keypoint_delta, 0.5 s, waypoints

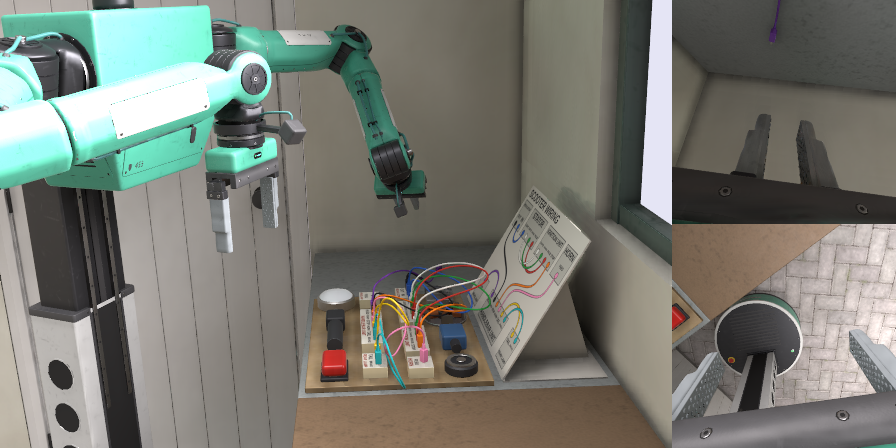R -136 296 1027, 0 100 0, -43 0 -90, 110. L 148 466 1774, 24 66 71, -96 6 27, 24. Base. Camera 671, -1 27 96, 100 5 0

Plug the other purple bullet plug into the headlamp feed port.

R500500500 L573658606499492506499497503 B500500500
